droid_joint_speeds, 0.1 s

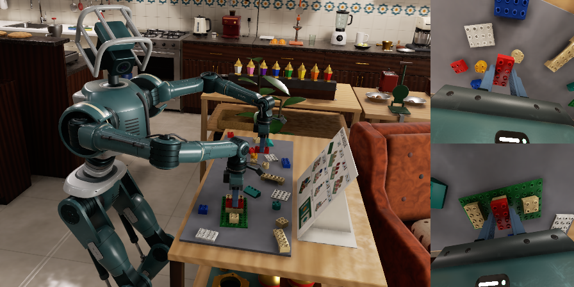R joints 91 14 -103 77 -86 78 48, 511 -34 59, 1 0 -100, 24 -97 0, 30. L joints 95 57 -104 77 -85 82 30, 520 397 89, -1 0 -100, 18 -98 0, 30. Torso joints 371. Base. Camera 790 -1253 811, -26 88 -39, 95 30 3

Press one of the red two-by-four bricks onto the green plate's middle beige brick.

[-0.16, -0.05, -0.07, -0.11, -0.09, -0.13, -0.04, 0.82, -0.02, -0.03, 0.00, -0.06, 0.01, 0.00, -0.02, 0.82, 0.000, 0.000, 0.000, 0.00]
